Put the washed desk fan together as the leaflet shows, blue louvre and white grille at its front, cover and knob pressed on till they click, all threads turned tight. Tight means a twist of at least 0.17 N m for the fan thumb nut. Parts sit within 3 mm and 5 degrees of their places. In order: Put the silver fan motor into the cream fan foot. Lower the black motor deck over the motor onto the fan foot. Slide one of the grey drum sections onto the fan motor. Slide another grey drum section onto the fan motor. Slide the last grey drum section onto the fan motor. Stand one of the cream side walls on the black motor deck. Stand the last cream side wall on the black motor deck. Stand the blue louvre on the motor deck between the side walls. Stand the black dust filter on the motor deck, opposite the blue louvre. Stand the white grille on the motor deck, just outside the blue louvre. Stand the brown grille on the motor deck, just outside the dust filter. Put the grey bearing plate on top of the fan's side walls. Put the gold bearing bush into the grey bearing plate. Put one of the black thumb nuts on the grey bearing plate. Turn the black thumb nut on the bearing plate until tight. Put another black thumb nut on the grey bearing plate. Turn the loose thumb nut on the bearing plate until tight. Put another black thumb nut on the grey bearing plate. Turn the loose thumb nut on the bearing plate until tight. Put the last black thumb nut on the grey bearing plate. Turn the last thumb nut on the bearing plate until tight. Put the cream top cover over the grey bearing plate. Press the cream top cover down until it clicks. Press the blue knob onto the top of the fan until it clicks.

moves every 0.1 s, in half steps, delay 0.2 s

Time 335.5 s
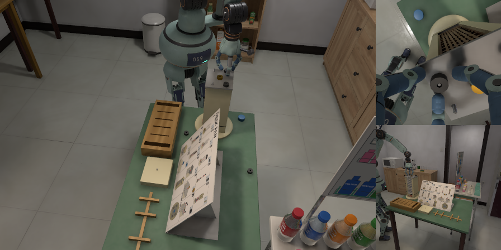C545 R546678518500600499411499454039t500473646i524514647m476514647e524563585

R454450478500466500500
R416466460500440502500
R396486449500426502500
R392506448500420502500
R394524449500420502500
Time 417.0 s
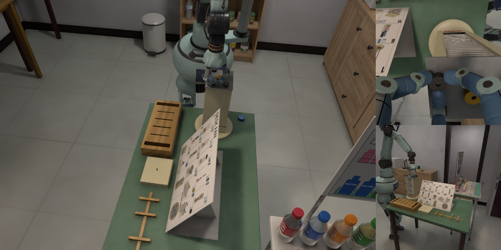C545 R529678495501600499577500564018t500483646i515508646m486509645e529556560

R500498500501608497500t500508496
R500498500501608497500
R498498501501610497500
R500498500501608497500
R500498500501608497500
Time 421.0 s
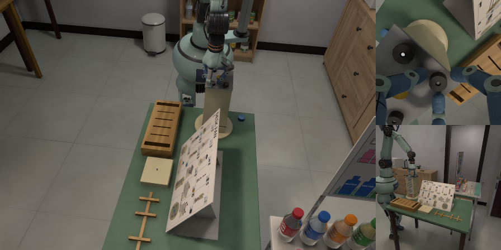C545 R529678495501600498405500468035t500475646i522513646m478513646e529556560

R500500500499398503500
R500500500499396503500
R500500500501396502500
R500500500501398502500
R499500498498398501500
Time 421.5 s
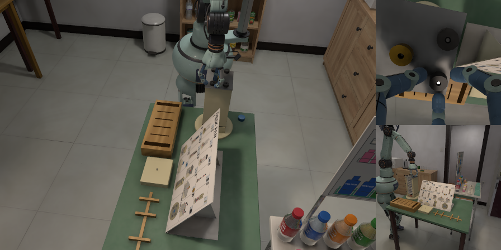C545 R529678495501600498465499406035t500475646i522513646m478513646e529556560

R500500500498396501500
R500500500499398503500
R500500500499398503500
R500500500499398503500
R500500500499398503500
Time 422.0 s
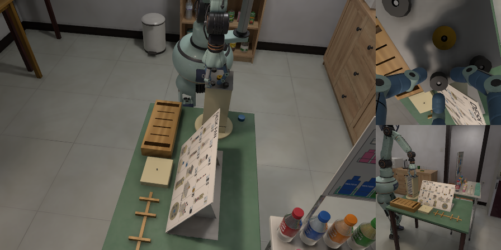C545 R529678495501600499565498424035t500475646i522513646m478513646e529556560

R500500500499398503500
R500500500499398503500
R500500500498398501500
R500500500498398501500
R500500500499398503500
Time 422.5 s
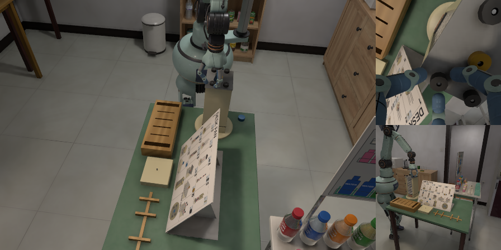C545 R529678495501600499599499511035t500475646i522513646m478513646e529556560

R500500500499398503500
R500500500499398503500
R500500500499398503500
R500500500498404501500
R500500500498442501500
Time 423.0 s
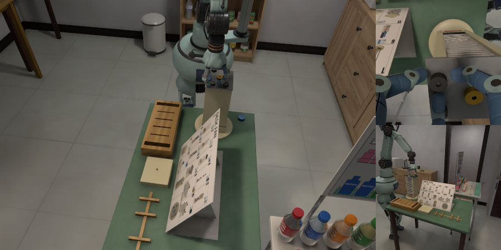C545 R529678495501600499555500584035t500475646i522513646m478513646e529556560

R500500500498480501500
hold
hold
Rt500504500i496497500m504497500
Ri492495500m508495500
R500500500502502499500t500504500i496498500
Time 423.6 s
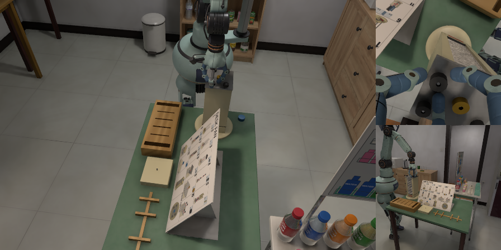C545 R529678495501600498522502598035t500475646i522513646m478513646e529556560

R500500500502504499500t500504500i496498500m504498500
R500500500500506500500t500504500i497498500m499500500
R498500501500514500500t500504500
R498500501500528500500t500502498i495497497m506496497
R500500500500560500500t500506496i491495494m513493494
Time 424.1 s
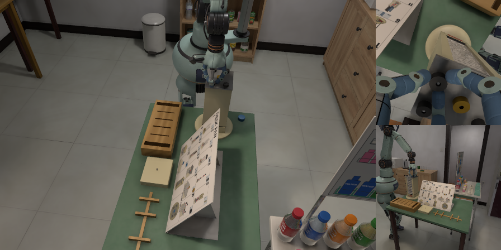C545 R529678495501600499526501597021t500482646i516509647m483510647e529556560

R500500500502588499500t500508495i489494493m515491492
R500500500501602497500t500510496i487494493m515491492
R499498498501604497500t500511495i485493492m516490491
R498498501501604497500t500512494i483492490m518489489
R498498501501604497500t500514493i481490488m520487488
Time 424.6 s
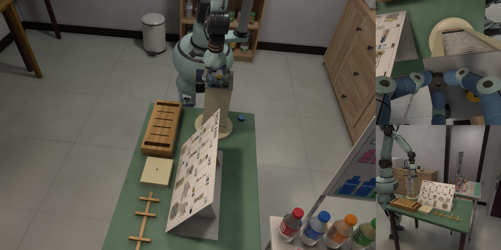C545 R529678495501600499583500556018t500483645i515508645m485509646e529556560

R498498501501606497500
R500498500502604499500t500513494
R500498500502604499500
R500498500501604497500
R500498500501606497500i480491488m519488488
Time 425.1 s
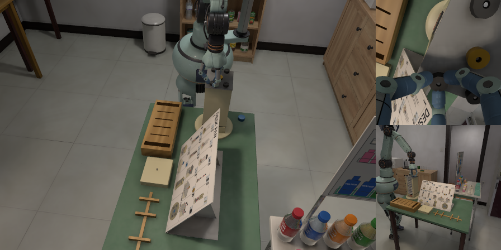C545 R529678495501600499593499462017t500483645i515507645m486508646e529556560

R498498501501606497500
R500498500501604497500
R500498500501604497500
R500498500501604497500
R500498500501600497500
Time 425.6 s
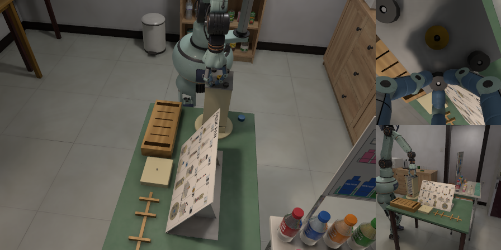C545 R529678495501600499528498404017t500483645i515507645m486508646e529556560

R500498500501582497500
R500498500500564500500
R500498500500554500500t500514493i479492488m518488488
R500498500501552497500
R500498500501552497500
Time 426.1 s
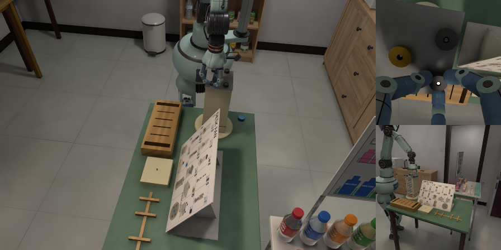C545 R529678495501600499448499414017t500483645i515507645m486508646e529556560

R500498500500552500500
R500498500500554500500
R500498500499552498500
R500498500499552498500i478495488m516484488
R500498500502552499500i477497488m515483488
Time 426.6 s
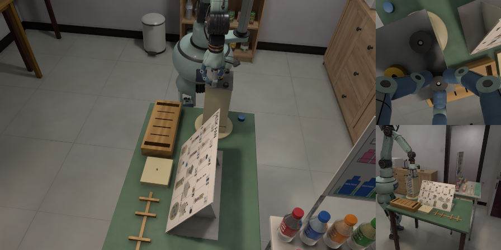C545 R529678495501600499411500454017t500483645i516505645m488511645e529556560

R500498500502552499500i477499489m514482489
R500498500500552500500
R500498500500552500500t501513493i476500488m513480488
R498498501499552498500
R498498501499540498500
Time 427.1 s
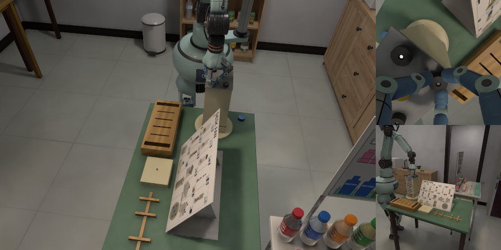C545 R529678495501600499400501502016t500484645i516504645m489512645e529556559

R500498500500526500500t501513493i476502489m512478488
R500500500500492500500
Rt501513494i475504489m512477488
hold
Rt501513493i475504489m512477487
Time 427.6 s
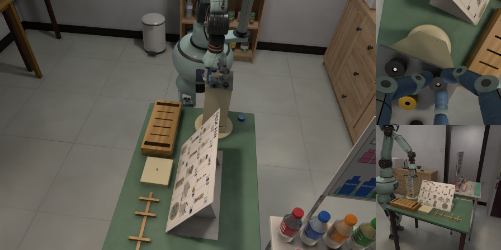C545 R529678495502600499402502519016t500484645i515503645m488511645e529556560

hold
Rt501508496i485500494m510487493
Rt500501499i497500499m502497499
Rt500498500i502501500m499501500
Rt500496500i503503500m496501500
Rt500492500i507507500m491503500
Rt500491501i507509501m489502501
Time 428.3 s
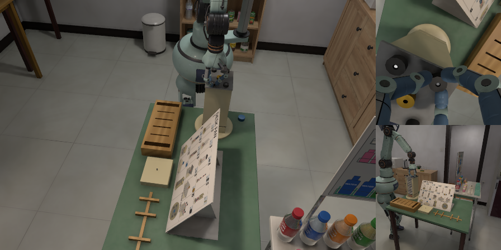C545 R529678495502600499402502518019t500482645i517503645m488512646e529556560

Rt500494501i506508501m492502501
Ri502505501m496500501
hold
hold
R500470500
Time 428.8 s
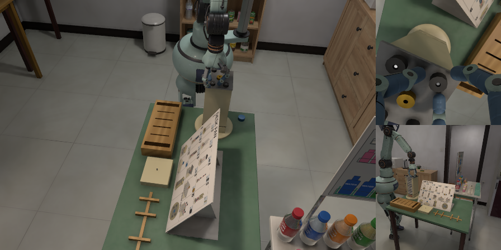C545 R529678495502600499402502519038t500473646i524513646m477515646e529556560

R500446500
R499460503
hold
hold
hold
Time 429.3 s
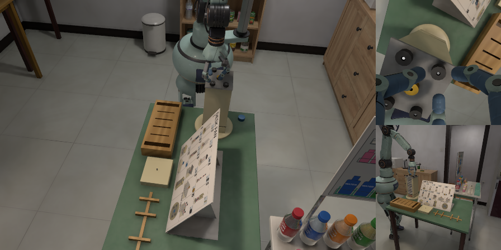C545 R529670495502600498402502519038t500473646i524514646m477514647e529554565

Rt500489501i507504500m493503500
Rt500484502i511506502m489506502
Rt500484502i511506502m489506502
Rt500484501i511506502m489506502
Rt500485500i511507501m489506501
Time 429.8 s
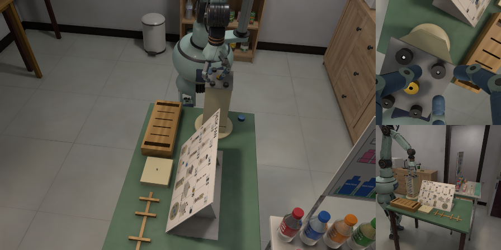C545 R529671495502600499402502519051t500464647i528516647m472516647e529554565

Rt500488500i511507500m489506500
Rt500492500i511507500m489506500
Rt500495501i511506500m489507500
Rt500495501i510506499m489507499
Rt500496501i509505499m490506499
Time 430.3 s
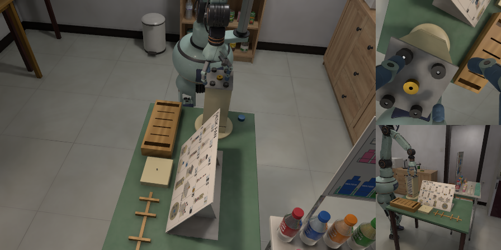C545 R529671495502600499402502519093t500443648i546527649m454526649e529554565

Rt500495500i507504499m492504499
Rt500494500i505503500m494503500
R498502495500498500500t500494500i504502500m495502500
R483514472500492500500t500495500i504502500m496502500
R467528445500484500500t500495500i504502500m496503500
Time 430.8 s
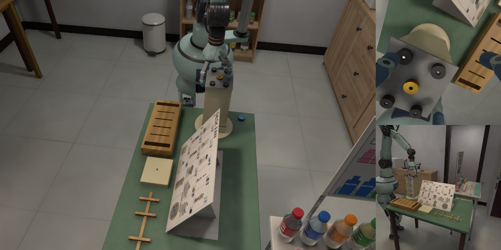C545 R529671495502600499402502518117t500435649i558533648m441534648e529554564

R452544425500468500500t500495500m496503500
R441554415499450503500t500495500i503502500m496503500
R433560418499436503500t500495499i503502500m495503499
R431562423498428501500t500494499i504502500m495503499
R428564425498430501500t500494498i504502499m495503498
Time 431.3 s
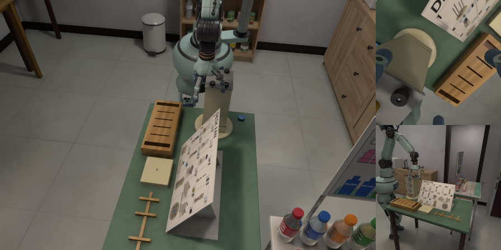C545 R517681478501600500401501488132t500427649i563536648m435538648e524564542

R428566425497438503500t500495499i504502499
R428568425497444503500t500495498i504503499m498501499
R428568425496446502500t500497499
R427570427498446501500i503502499
R429572428498446501500
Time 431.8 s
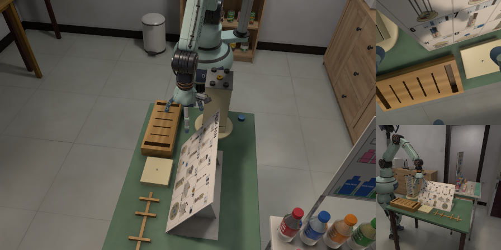C545 R498699458501600501425501434142t500419647i569540647m429541646e513583520

R432574429496444502500
R433576431497444503500
R437582436497446503500
R445588443496452502500
R465586465498470501500
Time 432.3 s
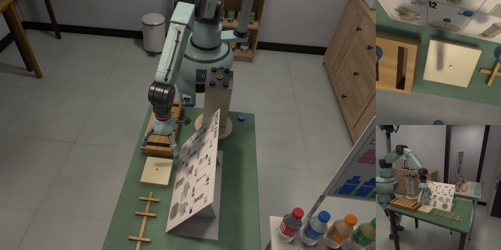C545 R479720439501600501468501405142t500418647i571541646m429541646e502612505

R486578484498488501500
R498546496
R502516499
hold
hold
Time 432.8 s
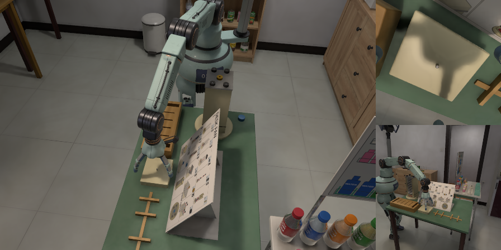C545 R473738433500600501486501401142t500418647i571541646m429541646e498629501

R502510499
R504522498498498501500
R505534498
R506544499501498502500
R504544498
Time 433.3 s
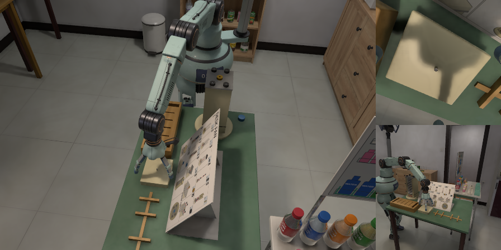C545 R473741432500600500487500401142t500418647i571541646m429541646e499632501

R500536500
R498524501
R500514500
R500508500
hold
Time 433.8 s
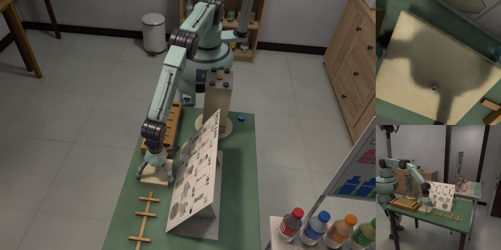C545 R474750432499600500487500401142t500418647i571541646m429541646e499639500

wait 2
Rt500504500i497498500m503498500
hold
Ri497498500m503498500
Ri496497500m504498500
Ri495497500m505497500
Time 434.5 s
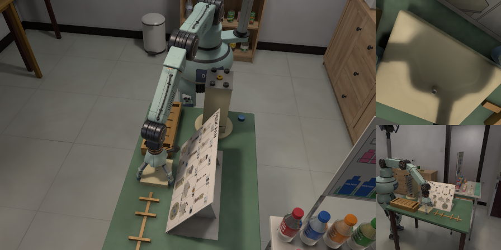C545 R474751432499600500487500401138t500422647i566538647m434538647e499640500

Ri495497500m505497500
Ri495498500m505497500
Ri493497500m507496500
Rt500502501i491496501m508496501
Ri489496501m511495501
Rt500504502i487496502m514495502
Rt500505502i485496503m516495503
R500498500t500507502i484496504m518495504
R500490500
R500478500
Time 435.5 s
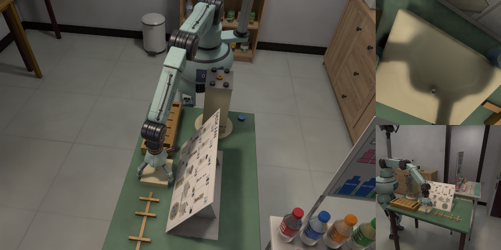C545 R474751432499600500487500401134t500420647i563536646m436536645e499640500

R503454501
R507432501
R521410504
R539398509
R551394517
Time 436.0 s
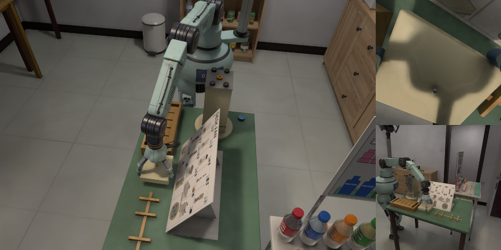C545 R475739432499600500487500401133t500422647i563537647m437537646e501625501

R558396527
R564402535
R567406543
R570412546
R569414548
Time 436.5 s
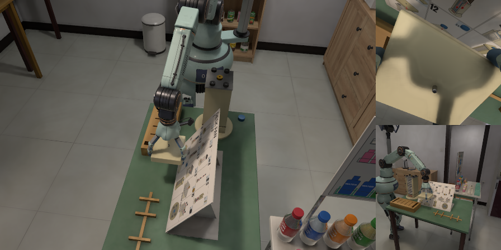C545 R490711439499600499487499401133t500422647i564537647m437537646e511597510

R571416552
R574418555
R575418557
R575420557501498497500
R578424558
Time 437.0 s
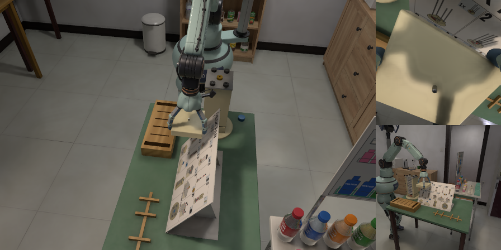C545 R507690451499600499487499401133t500422647i564537647m437537646e520579523

R580430559502500499500
R583440560
R589452564
R597472567
R599492566
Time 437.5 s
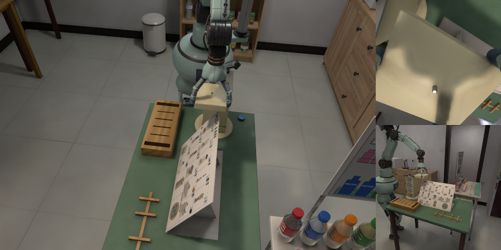C545 R529671467499600499488499401133t500422647i564537647m437537646e529563543

R592508556
R580516548
R556514532
R531508517
R514504507
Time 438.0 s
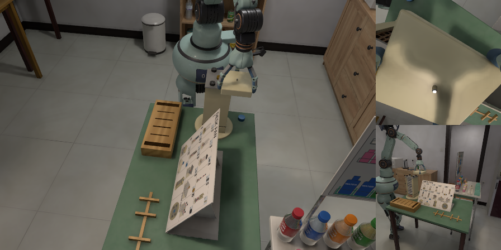C545 R555669485498600499488499401133t500422647i564537647m437537646e537558555

hold
hold
hold
R488500512
R472500525502500499500
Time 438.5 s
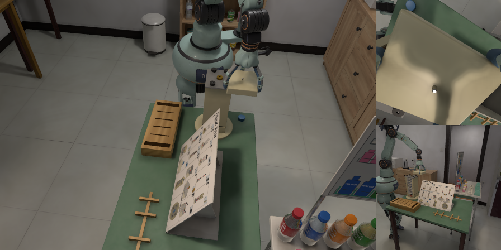C545 R558670486499600500488499401133t500422647i564537647m437537646e537558555

R453498542
R443498555502500499500
R439498560
R442500556502502499500
R454508544
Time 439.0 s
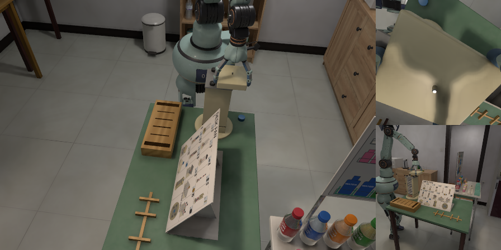C545 R547670496500600500488500401133t500422647i564537647m437537646e533555563

R469518529
R484520514503500501500
R495516504
R500508500
R500502500
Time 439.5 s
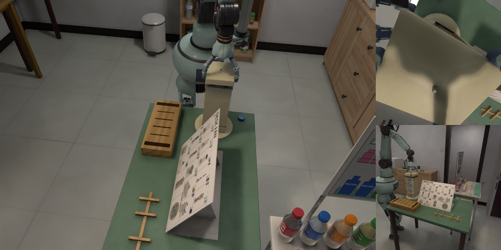C545 R538673505501600502487502401133t500422647i564537647m437537646e530553570

R500500500
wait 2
R500504500
R500510500
R500510500
R500508500
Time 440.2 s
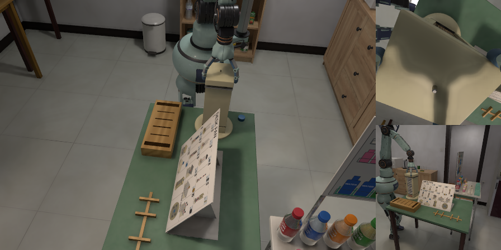C545 R538675505501600502487502401133t500422647i564537647m437537646e531553568

R500508500
R502506499
R500498500
R500498500
hold
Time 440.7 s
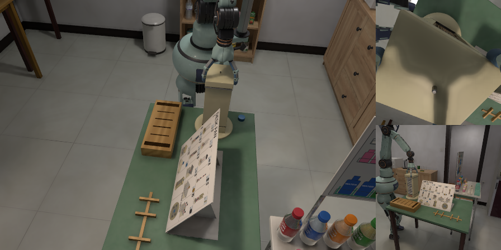C545 R538676505500600501487502401133t500422647i563536647m436537646e531554567

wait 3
Rt500499500i499499500m501499500
Rt500499500i499500500m501500500
Rt500498500i502501500m498501500
Rt500497500i503502500m497502500
Rt500497500i507504500m493504500
hold
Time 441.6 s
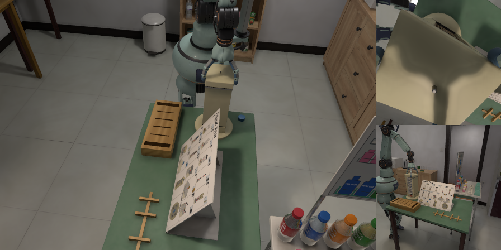C545 R538676505501600502487502401138t500420647i565537646m434537646e531554567

Ri503502500m497502501
hold
Rt500501500
hold
R500494500
R501482502
R502472504
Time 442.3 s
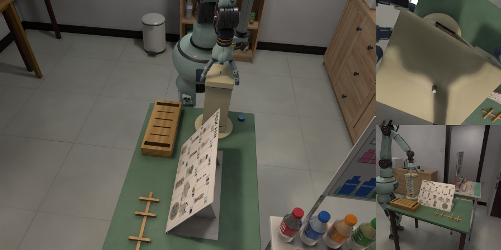C545 R538676505501600502487502401142t500418647i571541646m428541647e531554568

R502470505
R502476505
R502488504
hold
hold
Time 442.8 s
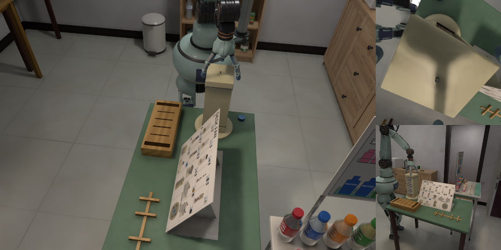C545 R538670506501600502487502401142t500418647i571541646m429541647e530552573

hold
Rt500500499i495498501m502499500
Rt500504500i492496502m505497501
Rt500504501i492496502m505497501
Rt500506501i493496501m506497501
Rt500506501i493496500m506497500
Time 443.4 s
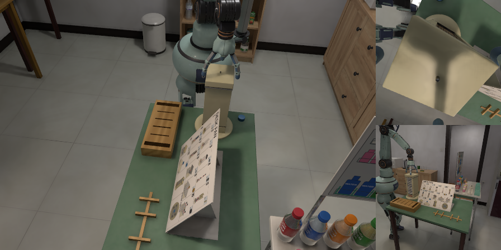C545 R538669506501600502487502401138t500421647i565538648m433539648e530552573

Rt500505501i494496500m506497501
Rt500506500i494496499m506496500
Rt500506500i494496499m507496500
Rt500506500i493496499
Rt500508500i494497499m506497499
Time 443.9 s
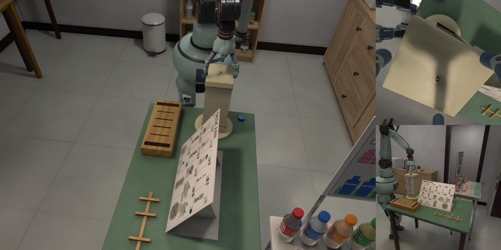C545 R538669506501600502487502401117t500430648i555531648m442533648e530552573

Rt500508500m506497499
Rt500508499m506497499
Rt500501499i498499500m501499499
R500504500t500501499m503498499
R500510500t500502500
